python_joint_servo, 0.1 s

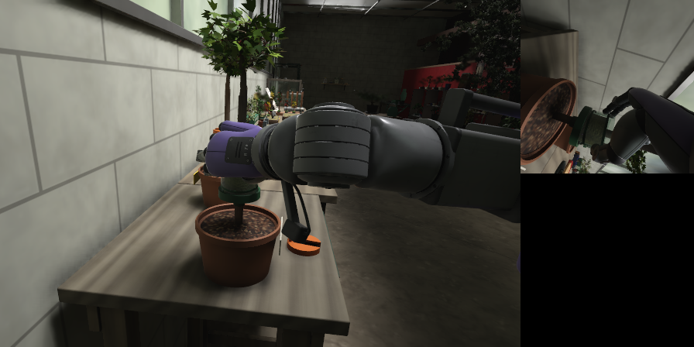R joints -33 97 89 -72 -74 7, 675 159 1041, 21 -89 -40, 98 19 9, 56, tips 14 10 123, 24 79 123, 6 83 123, -8 29 64, -17 31 57. Torso joints 553. Base. Camera 507 596 1180, 27 -92 -29, -95 -30 5
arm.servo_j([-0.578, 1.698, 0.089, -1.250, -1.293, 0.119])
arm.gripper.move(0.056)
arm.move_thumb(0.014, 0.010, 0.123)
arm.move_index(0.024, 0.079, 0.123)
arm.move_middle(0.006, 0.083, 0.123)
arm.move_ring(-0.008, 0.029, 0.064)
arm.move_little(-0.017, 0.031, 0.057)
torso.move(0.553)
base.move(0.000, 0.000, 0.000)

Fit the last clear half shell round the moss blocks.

arm.servo_j([-0.564, 1.713, 0.088, -1.194, -1.287, 0.120])
arm.gripper.move(0.041)
arm.move_thumb(0.015, 0.023, 0.121)
arm.move_index(0.023, 0.071, 0.122)
arm.move_middle(0.006, 0.075, 0.122)
arm.move_ring(-0.009, 0.029, 0.063)
arm.move_little(-0.016, 0.031, 0.057)
